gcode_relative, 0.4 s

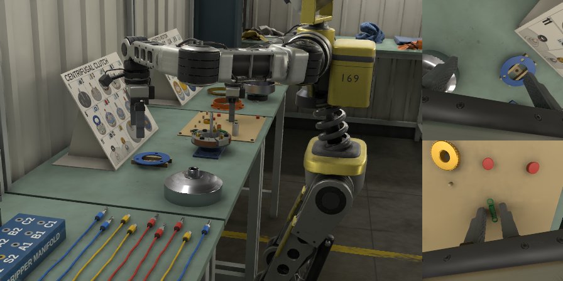R 348 -345 15, 0 0 -100, 21 -98 0, 23. L 467 261 136, 0 0 -100, 50 -86 0, 110. Base. Camera -89 1574 560, 25 -92 -31, -96 -27 3

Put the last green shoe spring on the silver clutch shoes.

T1 G91 G1 X-0.3 Y-0.3 Z-0.6 A0.0 B0.0 C-0.5 S0.0
